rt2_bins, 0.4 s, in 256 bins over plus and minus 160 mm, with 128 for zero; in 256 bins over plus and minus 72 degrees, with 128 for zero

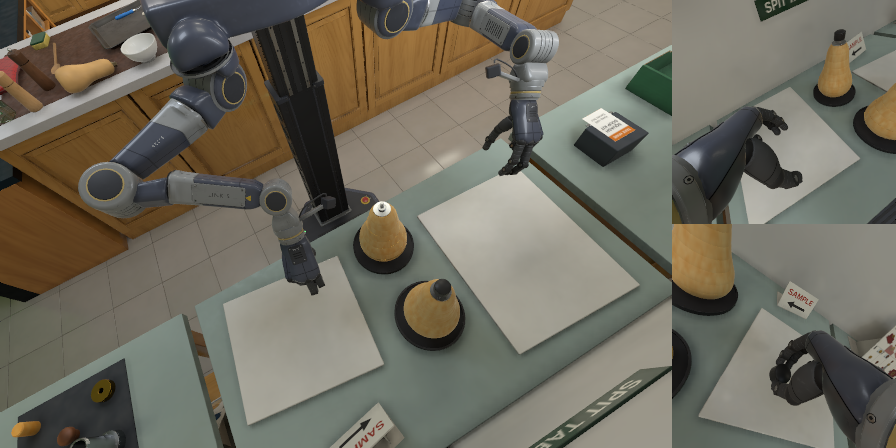R 452 -216 129, 0 0 -100, 98 -20 0, 24, tips 15 27 124, 24 65 125, 5 66 125, -10 43 56, -22 42 51. L 440 307 218, -7 -35 -93, -98 18 0, 70, tips 15 -5 124, 24 -89 125, 6 -89 125, -10 -40 66, -21 -39 60. Base. Camera 757 -198 866, -48 11 -87, 45 88 -14

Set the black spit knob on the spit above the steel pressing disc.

0 119 180 178 128 128 148 232 128 128 128 128 128 128 128 128 128 128 128 128 128 128 128 128 128 128 128 128 128 70 128 128 128 128 128 128 128 128 128 128 128 128 128 128 128 128 128 128
